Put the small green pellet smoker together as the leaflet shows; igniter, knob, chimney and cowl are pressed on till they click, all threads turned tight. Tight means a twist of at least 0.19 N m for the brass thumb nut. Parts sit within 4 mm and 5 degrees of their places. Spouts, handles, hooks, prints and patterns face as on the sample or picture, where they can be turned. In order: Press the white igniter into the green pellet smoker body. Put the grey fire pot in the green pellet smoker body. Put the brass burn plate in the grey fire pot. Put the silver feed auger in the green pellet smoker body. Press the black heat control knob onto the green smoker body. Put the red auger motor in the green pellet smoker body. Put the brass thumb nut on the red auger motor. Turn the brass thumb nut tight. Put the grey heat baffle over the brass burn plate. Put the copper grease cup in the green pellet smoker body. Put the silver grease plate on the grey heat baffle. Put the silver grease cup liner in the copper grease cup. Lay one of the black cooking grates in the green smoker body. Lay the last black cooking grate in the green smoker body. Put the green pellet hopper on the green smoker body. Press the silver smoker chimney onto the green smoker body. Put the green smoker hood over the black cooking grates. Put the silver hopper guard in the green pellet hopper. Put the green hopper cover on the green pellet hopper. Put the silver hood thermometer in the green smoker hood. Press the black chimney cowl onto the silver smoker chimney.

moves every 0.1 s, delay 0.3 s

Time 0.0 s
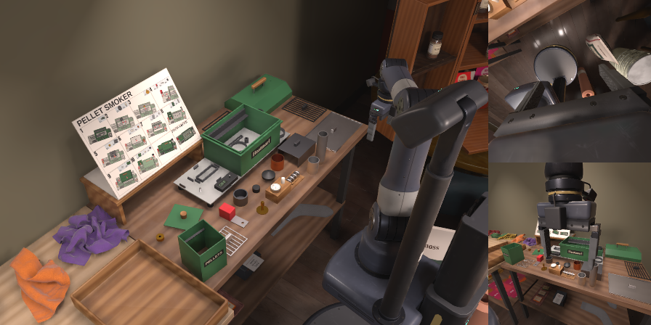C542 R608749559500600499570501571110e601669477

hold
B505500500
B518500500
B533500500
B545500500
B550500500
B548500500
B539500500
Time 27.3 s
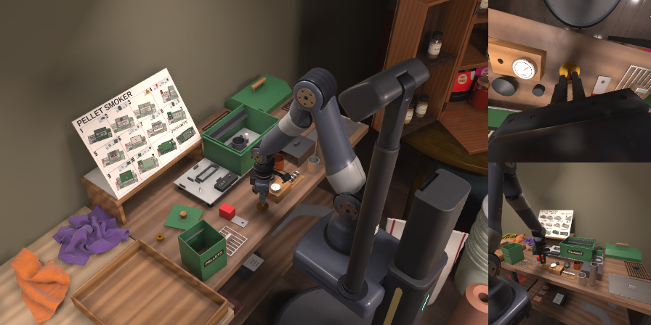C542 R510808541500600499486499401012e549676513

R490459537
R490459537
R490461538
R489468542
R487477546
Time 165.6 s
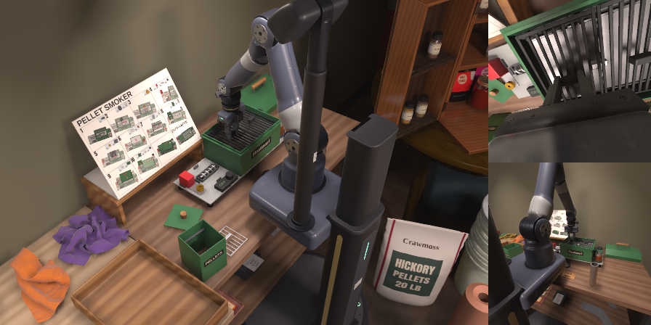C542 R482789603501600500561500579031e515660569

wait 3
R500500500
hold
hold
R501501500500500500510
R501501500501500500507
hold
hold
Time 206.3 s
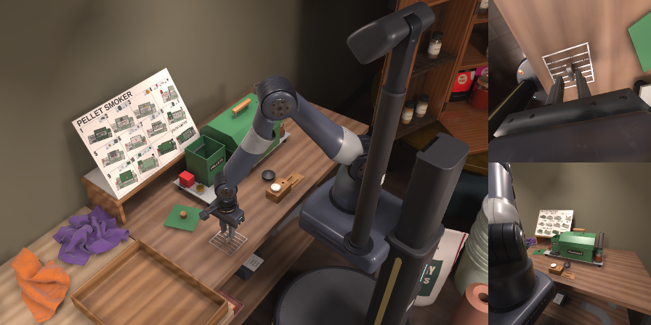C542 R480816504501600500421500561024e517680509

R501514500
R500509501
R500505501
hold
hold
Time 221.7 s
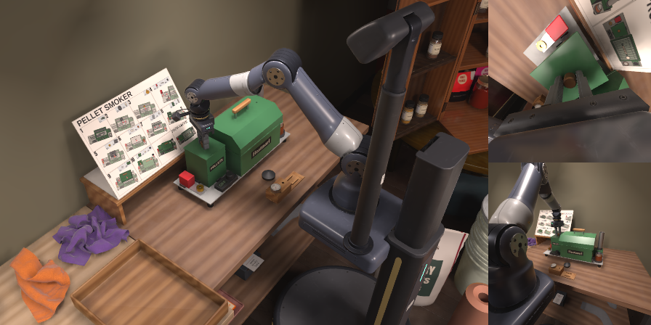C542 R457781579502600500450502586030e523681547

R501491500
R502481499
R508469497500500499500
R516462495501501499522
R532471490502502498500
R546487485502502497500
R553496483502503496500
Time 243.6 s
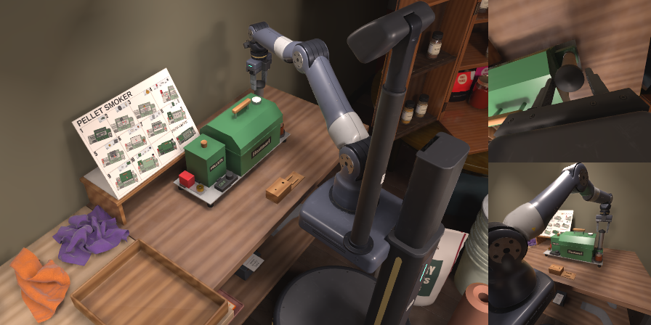C542 R509767658500600499561500579061e548692585

R501492499
R501481498
R504466494
R508455486500500500540
R515456474500500500540
R520466466499500500540
R518481470499500500536
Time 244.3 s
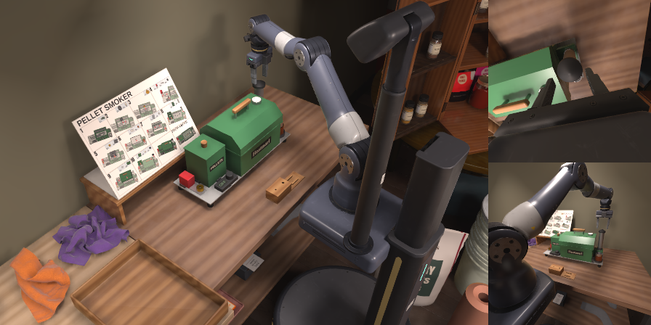C542 R510753655500600500561500579065e550686581

R512494480500500500500
R506500490
hold
hold
hold
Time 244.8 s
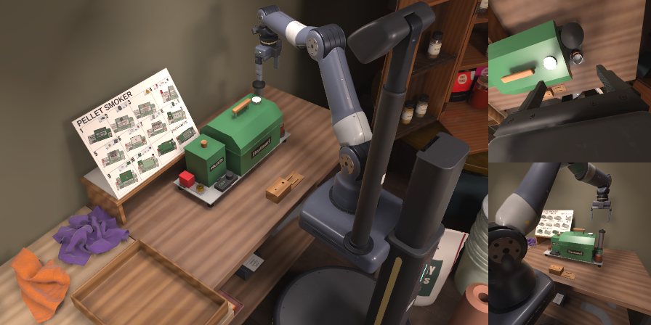C542 R517744643500600499561500579109e557671569

hold
hold
hold
hold
hold
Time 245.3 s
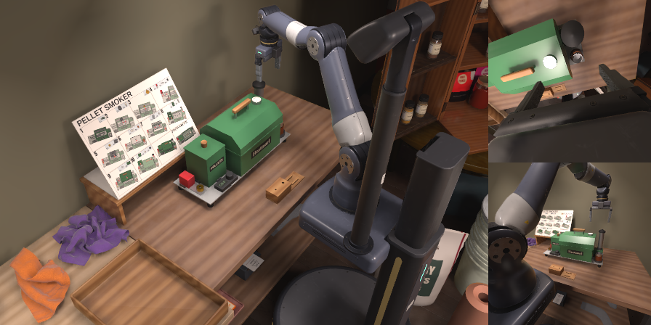C542 R517744643500600499561500579110e557672569

hold
hold
hold
hold
hold
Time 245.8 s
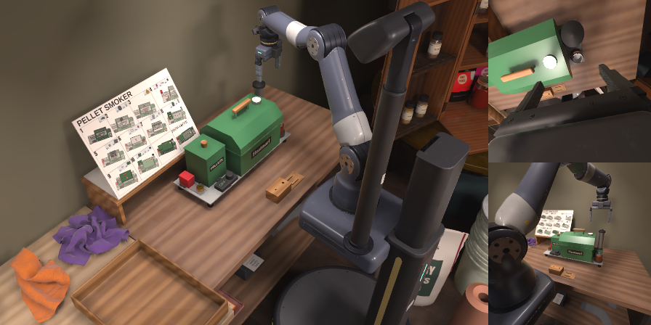C542 R517744643500600499561500579110e557672569

done
